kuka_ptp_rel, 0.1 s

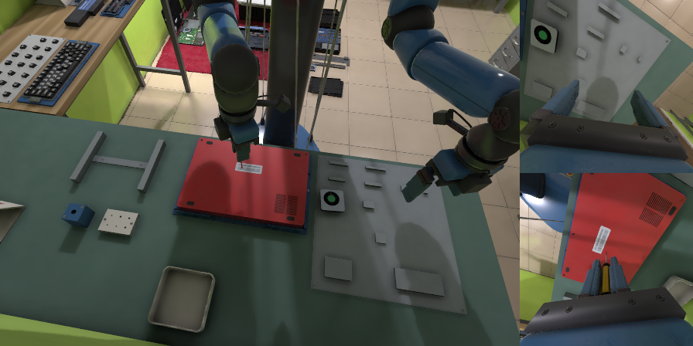R joints -22 6 101 0 -107 79, 441 -73 124, 0 0 -100, 84 54 0, 18. L joints 17 11 97 0 -108 0, 480 339 135, 0 0 -100, -30 95 0, 94. Torso joints 787. Base. Camera 794 19 633, -51 -7 -86, -16 99 2

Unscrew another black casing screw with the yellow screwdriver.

R: PTP_REL {A1 -3.51, A2 -0.22, A3 0.21, A4 0.08, A5 -0.08, A6 11.71}
R: GRIP(0.0)
